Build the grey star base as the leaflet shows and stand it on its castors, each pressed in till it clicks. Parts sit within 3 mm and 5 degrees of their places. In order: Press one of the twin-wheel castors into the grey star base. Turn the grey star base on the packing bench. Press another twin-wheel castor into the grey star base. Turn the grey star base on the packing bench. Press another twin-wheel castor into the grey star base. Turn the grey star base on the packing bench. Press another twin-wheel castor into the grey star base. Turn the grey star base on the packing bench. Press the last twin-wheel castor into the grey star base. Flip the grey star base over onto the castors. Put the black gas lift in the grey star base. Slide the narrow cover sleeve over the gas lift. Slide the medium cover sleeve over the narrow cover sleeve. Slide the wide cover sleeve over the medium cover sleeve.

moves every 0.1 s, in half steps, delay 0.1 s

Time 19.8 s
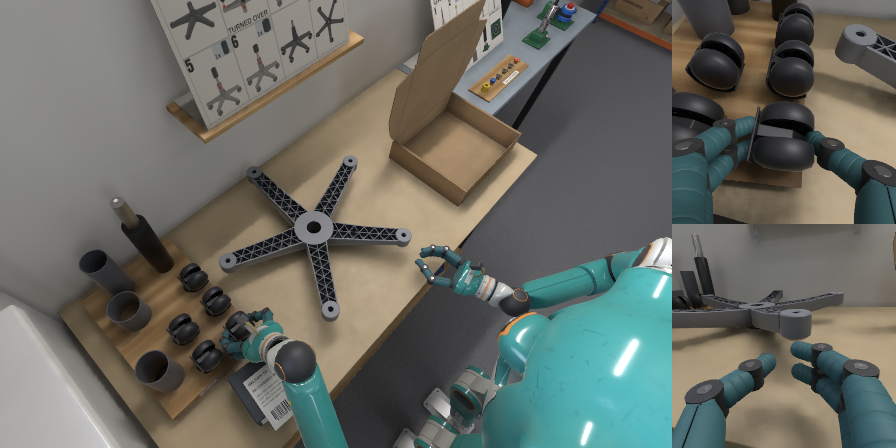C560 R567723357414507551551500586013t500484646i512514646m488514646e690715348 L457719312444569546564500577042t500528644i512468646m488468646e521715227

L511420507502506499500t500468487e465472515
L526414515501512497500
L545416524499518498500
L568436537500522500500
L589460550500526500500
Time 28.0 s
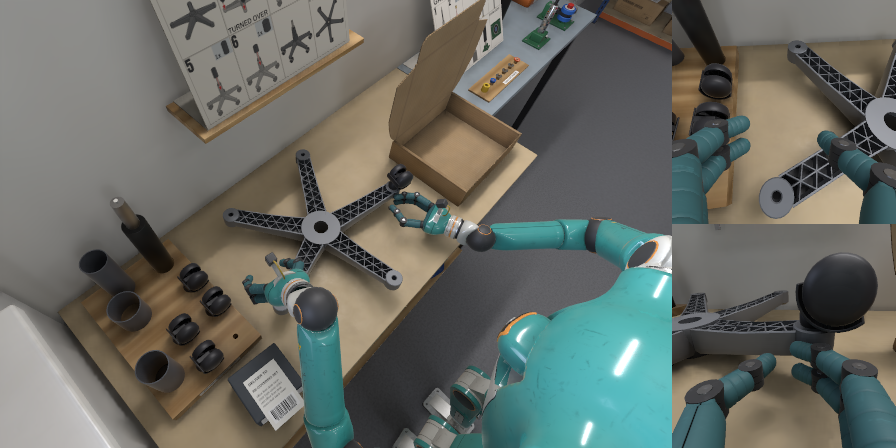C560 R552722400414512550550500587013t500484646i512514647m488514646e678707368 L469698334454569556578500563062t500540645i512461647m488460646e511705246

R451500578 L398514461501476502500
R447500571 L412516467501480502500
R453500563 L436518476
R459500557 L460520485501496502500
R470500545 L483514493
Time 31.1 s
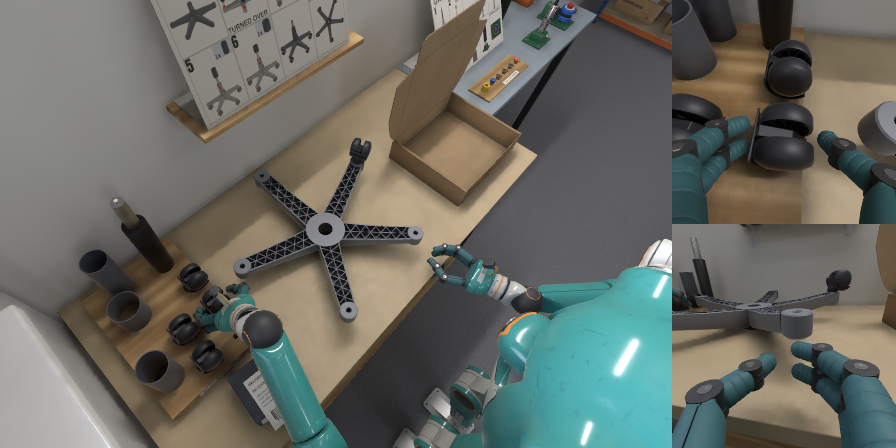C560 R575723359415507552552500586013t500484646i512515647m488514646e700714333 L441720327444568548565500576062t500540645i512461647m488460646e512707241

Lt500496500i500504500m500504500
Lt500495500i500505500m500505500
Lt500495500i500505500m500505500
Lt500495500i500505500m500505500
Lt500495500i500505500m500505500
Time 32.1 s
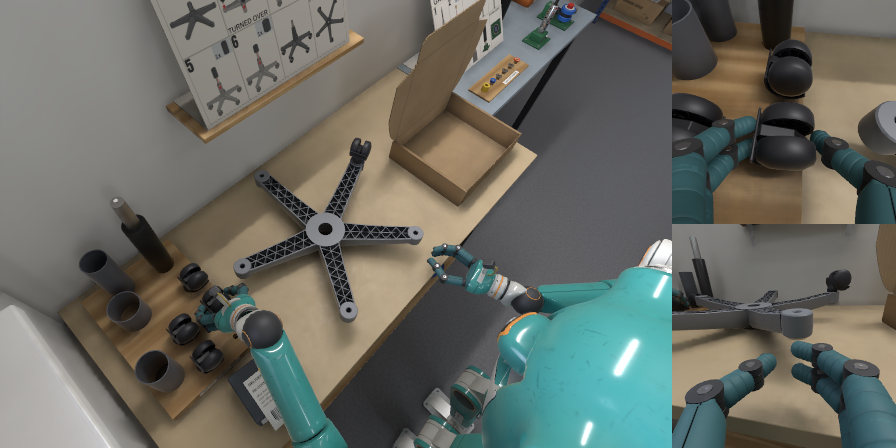C560 R575723359415507552552500586013t500484646i512515647m488514646e700714333 L441720327444568547565500576048t500533645i512467647m488468647e512707241

L500496500t500463484i500530490m500530490
L500478500i500530490
L501452502t500467486i500532489m500532489
L509428503500504500500
L521416508500510500500e473470506
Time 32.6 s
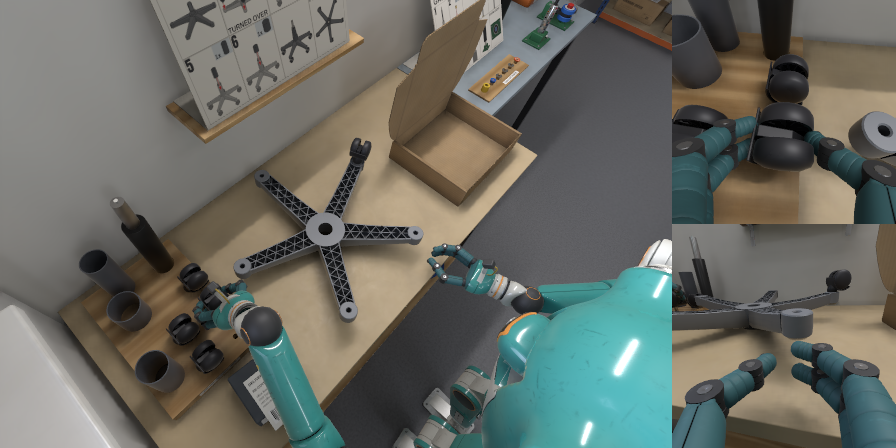C560 R575723359415507552552500586013t500484646i512515647m488514646e700714333 L442713327444568548565500576042t500527644i512468647m488468647e511706242

L543416516500516500500
L566428524499520498500
L590454533499522498500
L607480540499522498500
L616494542499522498500e519514519
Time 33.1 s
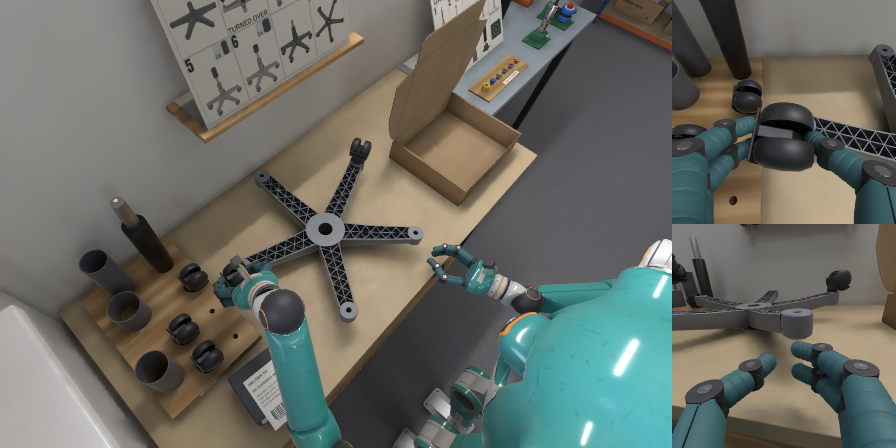C560 R575723359415507552552500586013t500484646i512515647m488514646e700714333 L463695335455569557579500562042t500527644i512468647m488468647e508702246

L615496540499522498500e517512522
L616496542499522498500e520512530
L616496542499522498500e523510535
L616496544497524499500e524508538
L616498544497524499500e525506540
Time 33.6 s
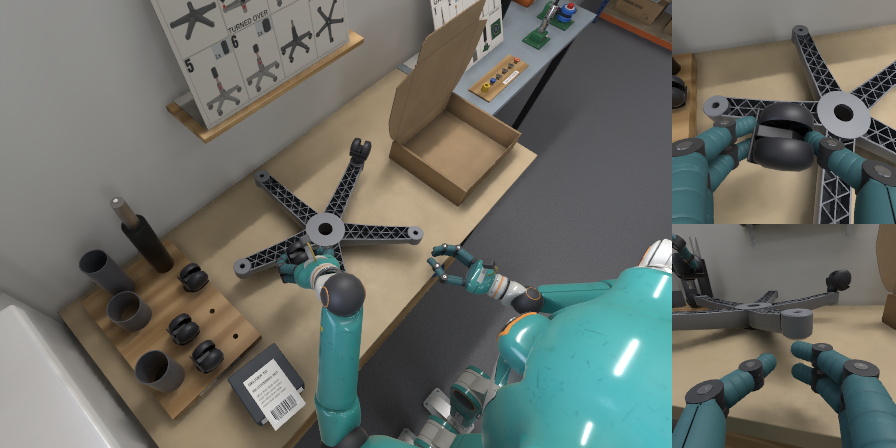C560 R575723359415507552552500586013t500484646i512515647m488514646e700714333 L493694345467569564589500546042t500527644i512468647m488468647e513705252

L616498542499522498500e526506542
L616496542499522498500
L616496542499522498500
L616494542500522500500
L615498540500522500500
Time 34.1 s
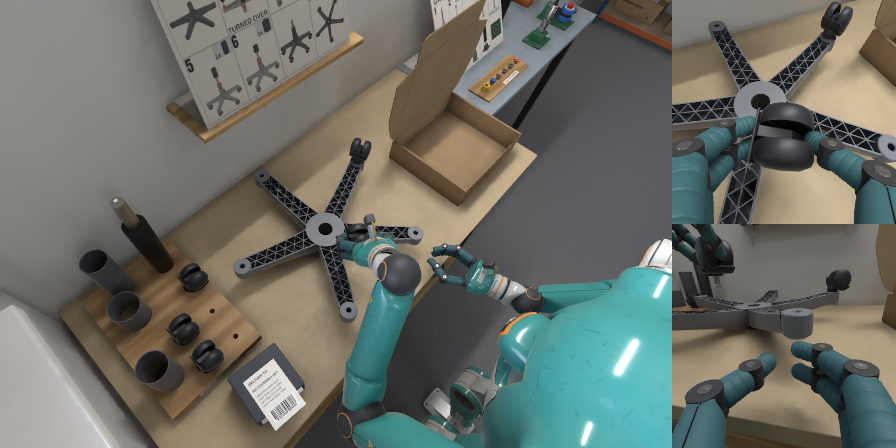C560 R575723359415507552552500586013t500484646i512515647m488514646e700714333 L525694357482570569597499526042t500527644i512468647m488468647e521706265

L613498540499522498500e534494548
L606502538499520498500e533492544
L599504536499520498500e535494539
L589510531499518498500t500469487m500532488e535496533
L576514529500514500500
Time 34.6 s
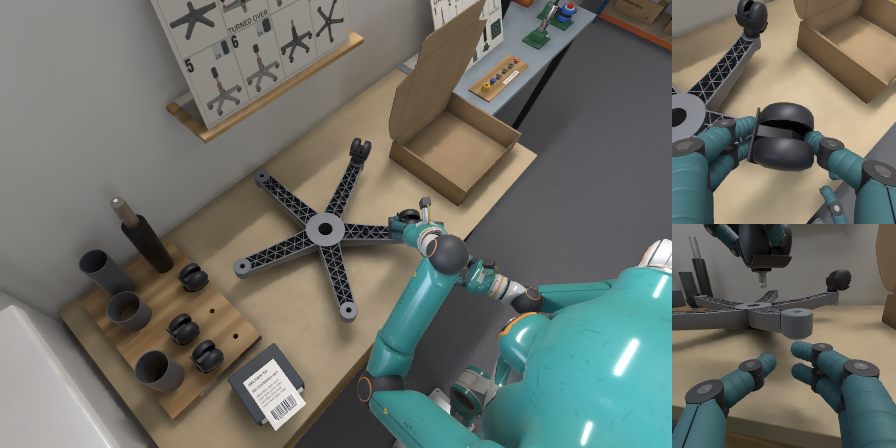C560 R575723359415507552552500586013t500484646i512515647m488514646e700714333 L555694367496571570600499507042t500527644i512468647m488468647e531705278

L552522519500510500500
L530526509
L513518502499502498500
hold
L500500500
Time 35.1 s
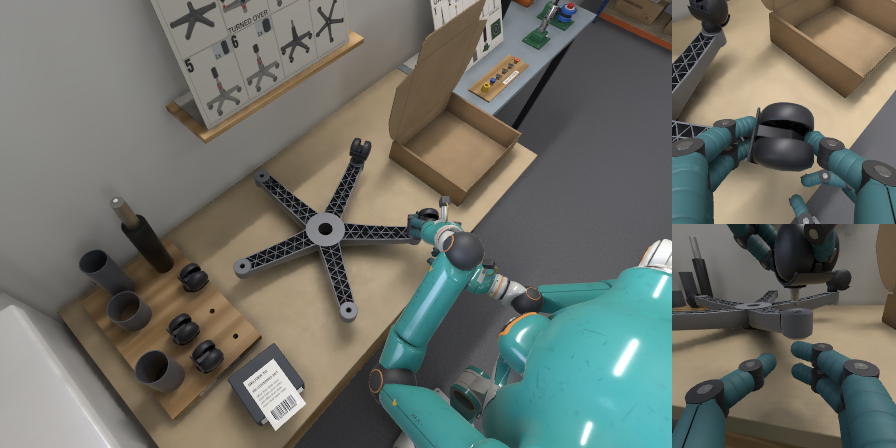C560 R575723359415507552552500586013t500484646i512515647m488514646e700714333 L566700371501571570600498501042t500528644i512468647m488468647e537706280

hold
R499502503
R488512510499500498500 L500502500502500499500
R478522517498500494500 L501506502
R473524521496500493500 L501508502
R473524521496500495500 L500508500
R473516521 L502508499
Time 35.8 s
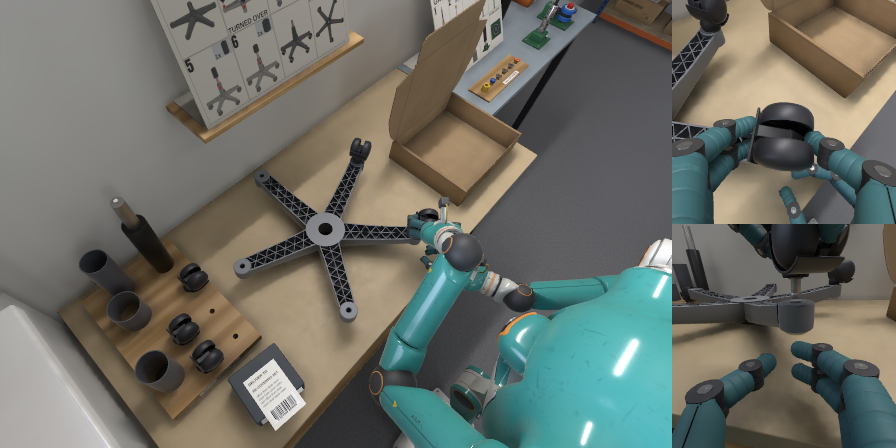C560 R571727362415511551552500586013t500484646i512515647m488514646e696716336 L566701371501571571600498501042t500528644i512468647m488468647e538707280

R474506517 L502512499
R474502517 L500516500
R476504516 L499518498
R484500509 L499518498
R494496502 L500520500
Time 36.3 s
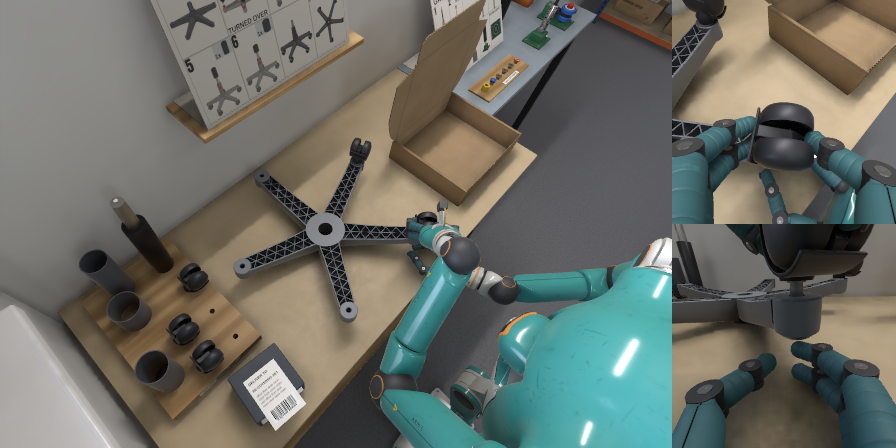C560 R563730367415512551552500586013t500484646i512515647m488514646e688719342 L566705371501571571600498501042t500528644i512468647m488468647e538709277

R500496500 L500524500
R502494499 L500528500
R500492500 L497536499e497510482
R498488501 L496540499
R498484501 L496538499t500466485i500530490m500530490
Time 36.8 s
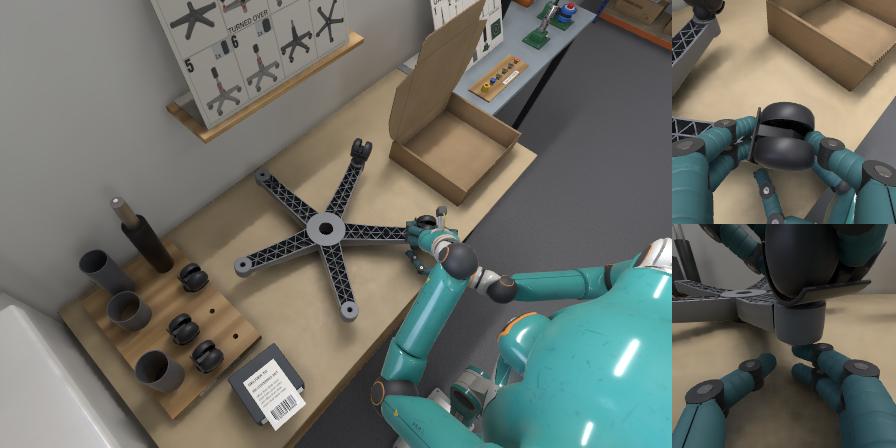C560 R564730367415513551552501586014t500484646i512515647m488514646e688719342 L567709371501569572600499500042t500528644i512469646m488469646e538711275

R498484501i500498499
R498490501 L493518498
R502496499504500499500 L493502498
R514500491 L496494499
R528502483 L496490501
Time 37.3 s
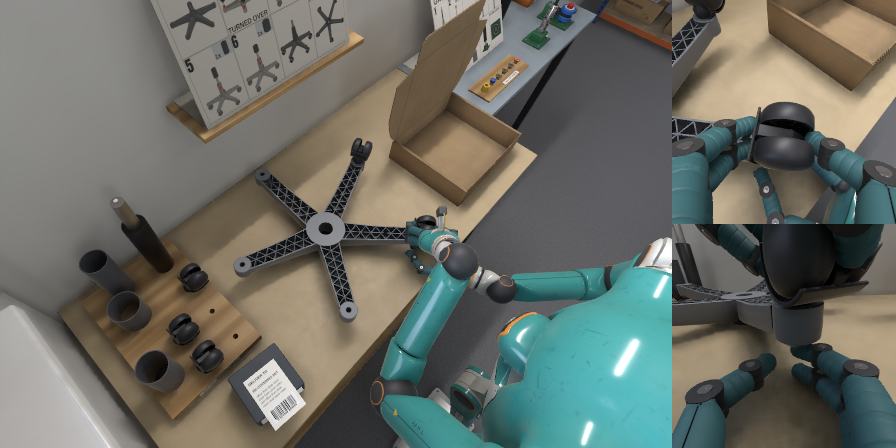C560 R563729367415512551552501586013t500484646i512514646m488514646e688719341 L566708371500570571600499501042t500528643i512469646m488468646e538710275

R538496474505500503500 L488492502
R533490473506500506500 L480492502
R513486481i500501500 L474492504
R493484492501500502500 L472494504
R486484496 L472496504
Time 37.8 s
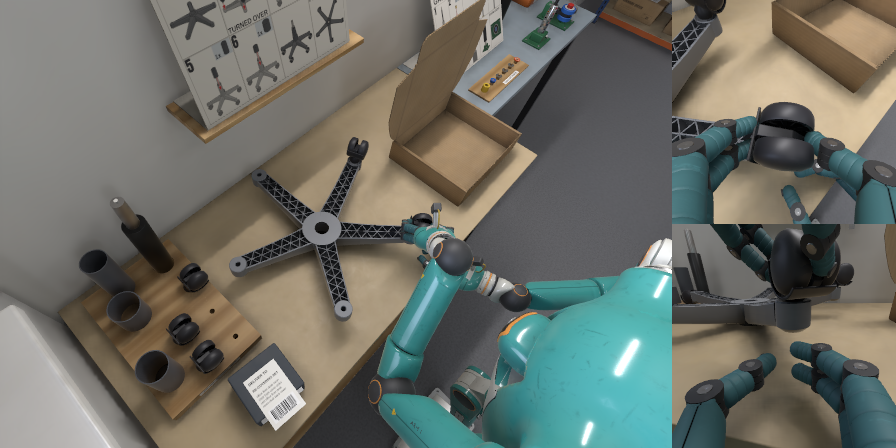C560 R570726361415507551552500586013t500484646i512514646m488514646e694717335 L562706372501571570600498500042t500528643i512468647m488469646e536709276

R486486496 L476494503
R491492497 L488496502501502502500
hold
hold
hold
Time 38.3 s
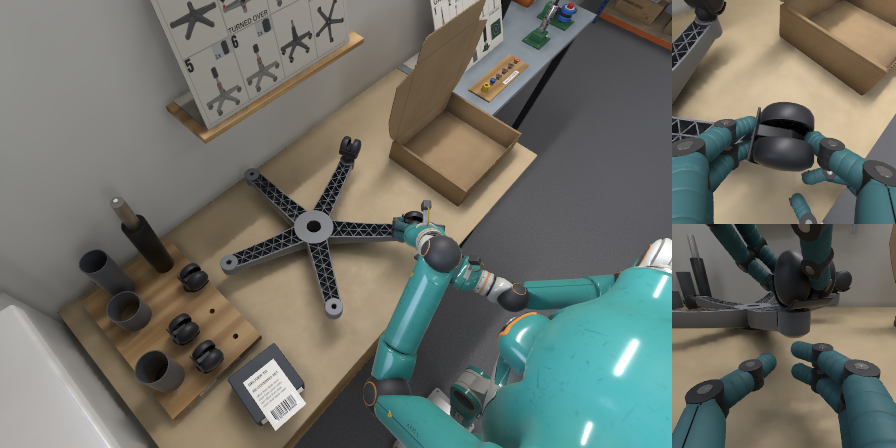C560 R567723361415507551552500586013t500484646i512514646m488514646e692718336 L558705372502571570600498500042t500528643i512468647m488469646e534708276

L500506500t500483495i500516496m500516496e492500494
L500512500t500501500i500501500m500501500
Lt500501500i500499500m500498500
R497500499 L497500499t500502500i500497500m500497500
R480498489499508498500 L498476494t500502500i500496500m500496500
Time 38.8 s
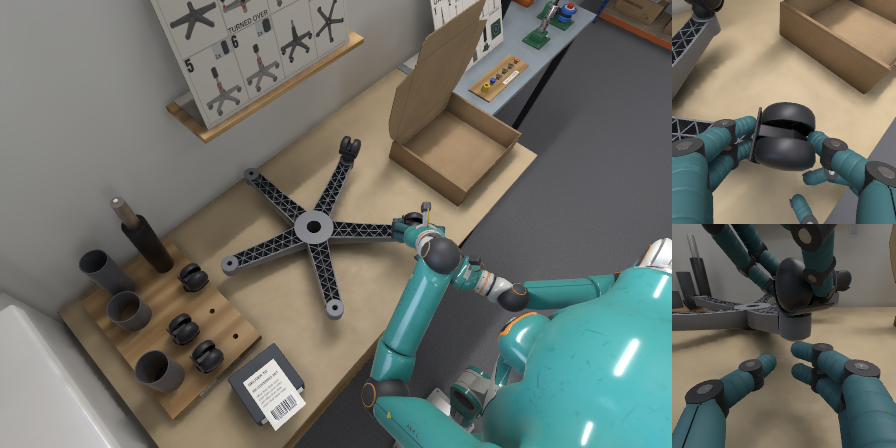C560 R567723361415507551552500586013t500484646i512514646m488514646e692718336 L558707372501571571600498500047t500531644i512467647m488467647e534708275

R458498480497516497500 L496452489t500507501i500493500m500493500
R443496472496520495500 L486436483500498500500t500509501i500495500
R436496470496520495500 L468434478500492500500t500507501
R440496487497516497500 L432458475500486500500
R448496508499512496500 L397488473500480500500t500501501e459496469
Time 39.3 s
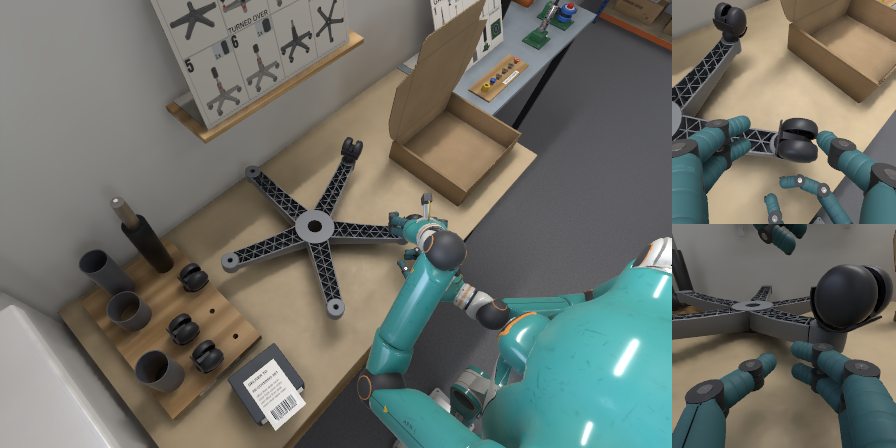C560 R553722356424512565565500576013t500484646i512515646m488514646e670728326 L550692367497570571600498506062t500540645i512461647m488461647e529704277

R461498523499506498500 L380504472501476502500e455500455
R476498530 L378506473501476502500e460502454
R496500533 L380508472501476502500e465502456
R508500533500498500500 L380510470501474502500e468500458
R515500541500488500500 L378510471500474500500e471498461
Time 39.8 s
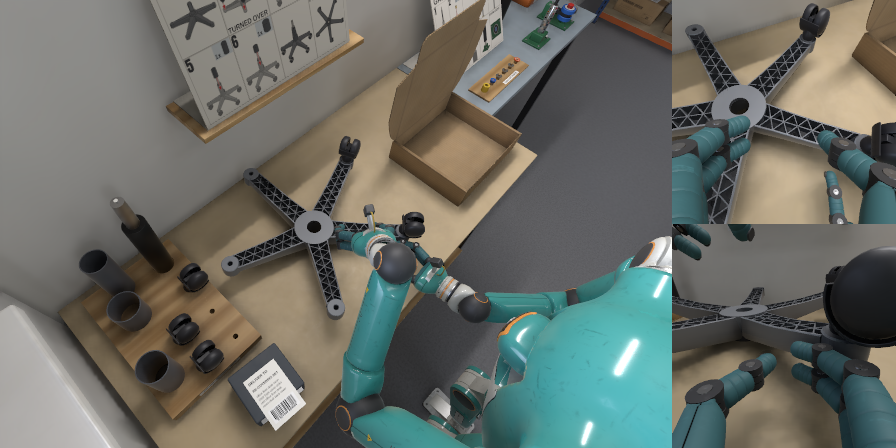C560 R548722362426512566567500574013t500484646i512514646m488514646e664729329 L519694360482570569597499526062t500540646i512461647m488460647e520704268

R518500551500476500500 L378508473500476500500e472494463
R519500567500472500500 L379510475501476502500e473492467
R516498579498476501500 L378508473501474504500e476490470
R513498584498486501500i500501501 L378508471501474502500e478488475
R510498587 L378508473501476502500e477486480
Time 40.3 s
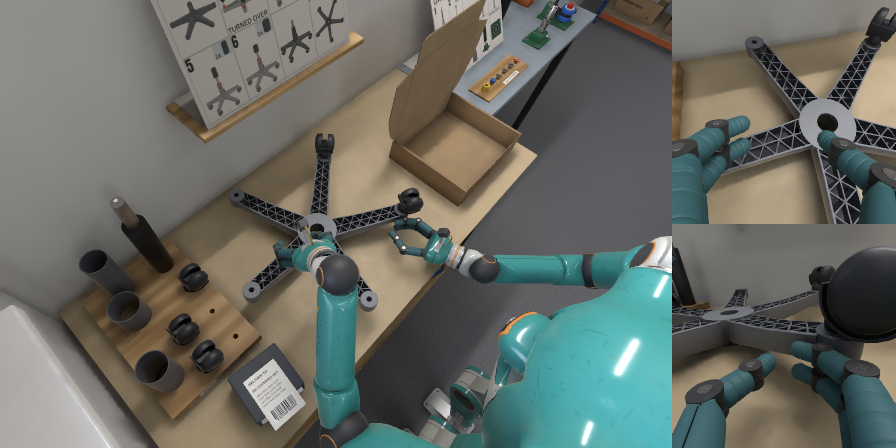C560 R552722379415512550551500586013t500484646i512514646m488514646e676720350 L485696353465569563588500548062t500540646i512461647m488460647e513702258

R501500585 L380510472501476502500e478484484
R491498586 L378508471501474502500e478480490
R480498584 L376508471501474502500e480476496
R472500578 L381510474501476502500e479474500
R464500572 L387510474501478502500
